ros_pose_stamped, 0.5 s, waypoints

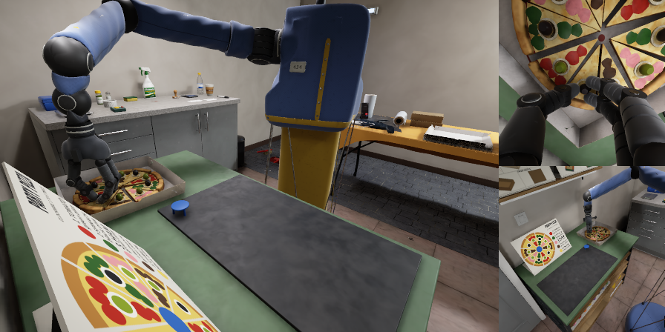R 808 -476 38, 1 0 -100, -45 89 -1, 7, tips 0 -15 176, 15 15 177, -15 14 177. Base. Camera 1193 135 394, -85 -32 -41, -36 93 2
pose: {position: {x: 0.8084, y: -0.4755, z: 0.0382}, orientation: {x: -0.232, y: 0.973, z: -0.002, w: 0.004}}
gripper: {position: 0.0071}
thumb: {thumb_x: 0.0000, thumb_y: -0.0148, thumb_z: 0.1761}
index: {index_x: 0.0152, index_y: 0.0154, index_z: 0.1774}
middle: {middle_x: -0.0152, middle_y: 0.0142, middle_z: 0.1775}
base: {forward: 0.0000, left: 0.0000, turn_left: 0.000}

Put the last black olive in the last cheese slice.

pose: {position: {x: 0.8078, y: -0.4757, z: 0.0373}, orientation: {x: -0.232, y: 0.973, z: -0.002, w: 0.004}}
gripper: {position: 0.0110}
thumb: {thumb_x: 0.0000, thumb_y: -0.0176, thumb_z: 0.1763}
index: {index_x: 0.0152, index_y: 0.0178, index_z: 0.1774}
middle: {middle_x: -0.0152, middle_y: 0.0167, middle_z: 0.1775}
